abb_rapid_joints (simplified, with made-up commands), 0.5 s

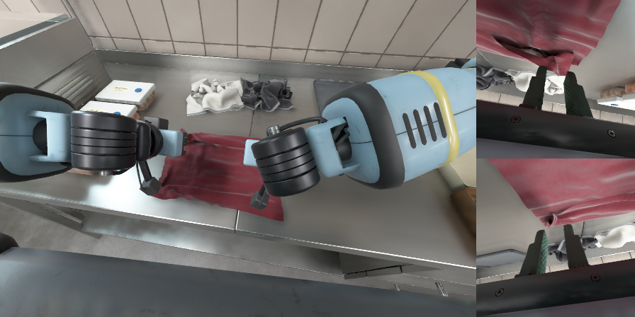R joints 135 18 -107 127 55 -88 116, 476 -43 63, 68 -2 -73, 5 100 1, 23. L joints 127 53 -100 140 -134 81 -91, 484 190 72, 69 -4 -72, 6 100 0, 24. Torso joints 378. Base. Head 6 53. Camera 199 7 392, 60 6 -79, 10 -100 0
T_ROB_R: MoveAbsJ [135.2,18.0,-107.1,126.8,55.0,-87.9,116.3], v10, fine, tool0;
T_ROB_R: g_MoveTo 23.0;
T_ROB_L: MoveAbsJ [126.6,53.3,-99.5,140.0,-133.8,81.1,-91.2], v10, fine, tool0;
T_ROB_L: g_MoveTo 24.3;
Set_torso [378.0];
Set_base [0.0,0.0,0.0];
Set_head [5.6,52.6];

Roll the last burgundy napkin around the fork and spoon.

T_ROB_R: MoveAbsJ [135.1,21.2,-98.0,128.8,79.4,-86.3,111.3], v200, fine, tool0;
T_ROB_R: g_MoveTo 30.1;
T_ROB_L: MoveAbsJ [132.5,54.6,-96.2,139.6,-103.7,84.0,-97.4], v150, fine, tool0;
T_ROB_L: g_MoveTo 28.3;
Set_torso [379.5];
Set_head [5.5,52.6];
